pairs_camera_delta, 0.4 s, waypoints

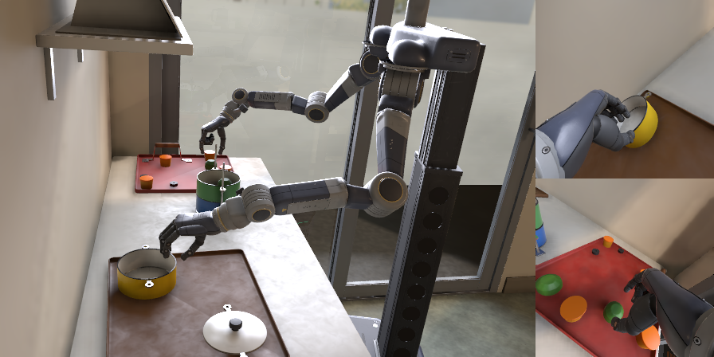R -215 -106 1899, -8 99 12, -91 -2 -41, 36, tips 15 12 124, 14 81 125, 7 43 74, -10 40 66, -21 40 59. L -216 174 1179, -45 83 34, 89 41 17, 24, tips 15 -27 124, 21 -67 126, 4 -66 125, -13 -67 122, -28 -69 109. Base. Camera 706, 9 -92 -37

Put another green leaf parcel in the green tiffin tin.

R: position x=-2 y=+29 z=+11 rotation rx=+0.4 ry=-0.2 rz=-0.6 grip=-1 thumb thumb_x=-1 thumb_y=+0 thumb_z=+0 index index_x=+0 index_y=+0 index_z=+0 middle middle_x=+0 middle_y=+0 middle_z=+0 ring ring_x=+0 ring_y=+0 ring_z=+0 little little_x=+0 little_y=+0 little_z=+0 | L: position x=+0 y=+0 z=+0 grip=-1 thumb thumb_x=+0 thumb_y=+0 thumb_z=+0 index index_x=+0 index_y=-1 index_z=+0 middle middle_x=+0 middle_y=+0 middle_z=+0 little little_x=+0 little_y=+0 little_z=+0 | base forward=+0 left=+0 turn_left=+0.0
